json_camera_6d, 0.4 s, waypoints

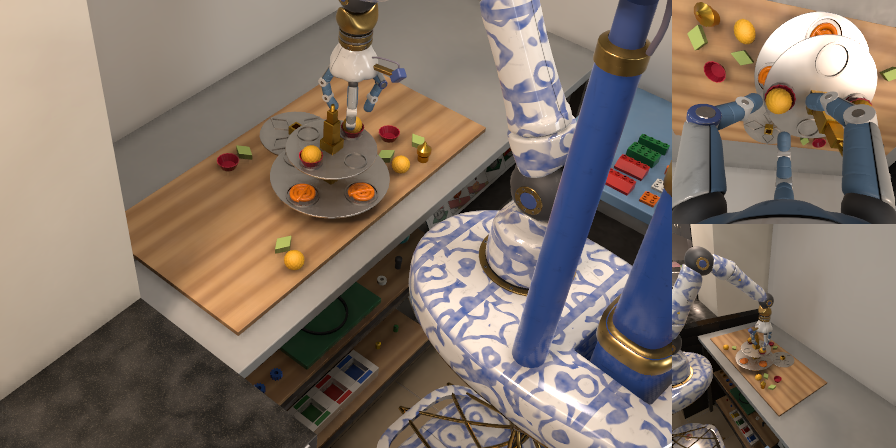R 28 -210 1656, -4 71 70, -88 31 -36, 56, tips 0 -35 146, 31 18 147, -31 18 146. Base. Camera 1188, 4 -71 -71
{"arm": {"position": [0.028, -0.210, 1.656], "rotation": [0.473, 0.633, -0.613, -0.880, 0.311, -0.358], "gripper": 0.056, "thumb": [0.000, -0.035, 0.146], "index": [0.031, 0.018, 0.147], "middle": [-0.031, 0.018, 0.146]}, "base": [0.000, 0.000, 0.000]}

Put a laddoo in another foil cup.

{"arm": {"position": [0.005, -0.209, 1.572], "rotation": [0.457, 0.640, -0.617, -0.888, 0.300, -0.347], "gripper": 0.056, "thumb": [0.000, -0.036, 0.146], "index": [0.031, 0.018, 0.147], "middle": [-0.030, 0.018, 0.146]}, "base": [0.000, 0.000, 0.000]}
